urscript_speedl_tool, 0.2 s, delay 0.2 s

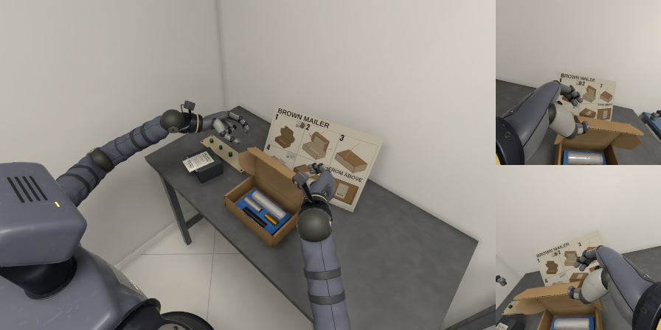R 154 558 509, -34 50 79, 87 -16 47, 41, tips 15 19 124, 24 75 126, 6 75 125, -10 41 66, -21 40 59. L -30 558 692, 79 50 -34, -47 15 -87, 41, tips 15 -18 124, 23 -75 125, 6 -75 126, -10 -40 66, -21 -38 59. Base. Camera 865, -1 71 70, 100 1 0

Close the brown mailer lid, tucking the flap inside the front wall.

speedl(in_tool([-0.099, 0.071, 0.043, 0.61, -0.07, -0.34]), a=5) # right
rq_move(145) # right
set_thumb([0.000, 0.000, 0.000]) # right
set_index([0.000, 0.000, 0.000]) # right
set_middle([0.000, 0.000, 0.000]) # right
set_ring([0.000, 0.000, 0.000]) # right
set_little([0.000, 0.000, 0.000]) # right
speedl(in_tool([-0.102, -0.069, 0.043, -0.63, -0.06, 0.32]), a=5) # left
rq_move(145) # left
set_thumb([0.000, 0.000, 0.000]) # left
set_index([0.000, 0.000, 0.000]) # left
set_middle([0.000, 0.000, 0.000]) # left
set_ring([0.000, 0.000, 0.000]) # left
set_little([0.000, 0.000, 0.000]) # left
set_base([0.000, 0.000, 0.00])
